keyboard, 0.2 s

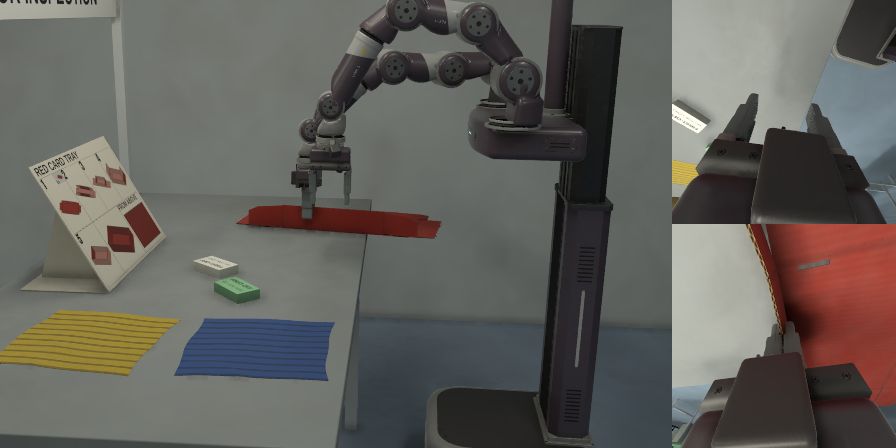R -69 534 2082, -2 99 -13, 23 13 97, 7. L -9 441 1871, 0 100 0, 100 0 -6, 70. Base. Camera 580, 0 26 97, 100 -1 0

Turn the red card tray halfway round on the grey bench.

R> a8 w12 k1 e8 j1 x2
